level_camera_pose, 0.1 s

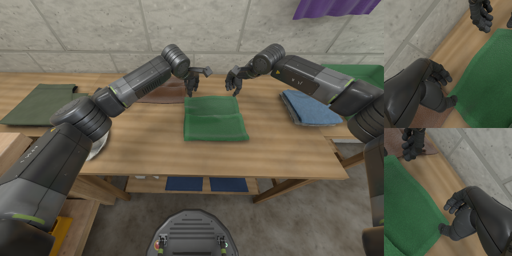R 183 427 520, 0 100 -1, -38 1 92, 30, tips 15 24 124, 21 69 125, 4 69 125, -12 69 122, -28 72 109. L 1 428 517, 0 100 0, -37 0 -93, 31, tips 15 -24 124, 21 -70 125, 4 -70 126, -12 -70 121, -27 -71 110. Base. Head 0 46. Camera 1272, 0 81 59, 100 0 0
R546607380500600499462501592030t500500500i500500500m500500500r500500500l500500500 L500607379500600500463500407031t500500500i500500500m500500500r500500500l500500500 B500500500 E500500

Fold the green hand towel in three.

R546612380500600501462498593030i500501500m501501499l501501500 L500612380501600502463502407031r500499500 E499500
